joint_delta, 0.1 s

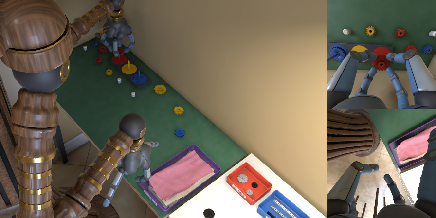R joints -53 -37 27 135 19 -99 91, 299 -213 974, -1 5 -100, 54 -84 -5, 28, tips 0 -24 179, 146 0 157, 0 24 179, -146 0 158. L joints 61 12 -32 81 7 -92 -58, 523 554 861, 0 0 -100, -88 47 0, 49, tips 0 33 178, 33 0 178, -1 -35 178, -35 0 178. Torso joints 623. Base. Camera 21 -1018 2297, 29 59 -75, 91 -41 3

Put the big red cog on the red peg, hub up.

Rt500500500i500500500m500500500r500500500 L499499500494500507500485t500490495i483500493m501517493r517498493 B500500500
